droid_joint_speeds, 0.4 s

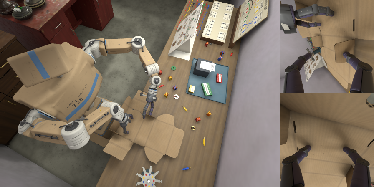R joints 116 -7 -118 90 -58 9 88, 423 -25 818, 22 4 -97, -18 98 0, 89, tips 0 -53 146, 0 52 146. L joints 92 36 -98 83 -29 28 52, 513 71 892, 14 -83 -54, 21 56 -80, 88, tips 0 52 146, 0 -52 146. Torso joints 391. Base. Camera 605 -187 1785, -20 39 -90, 91 41 -3

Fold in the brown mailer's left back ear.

[0.00, 0.00, 0.00, 0.00, 0.00, 0.00, 0.00, 0.30, 0.000, 0.002, 0.000, 0.000, 0.000, 0.000, 0.00, -0.34, -0.04, -0.20, -0.12, -0.16, 0.11, 0.30, 0.000, 0.000, 0.000, 0.000, 0.000, 0.000, 0.000, 0.000, 0.000, 0.000]
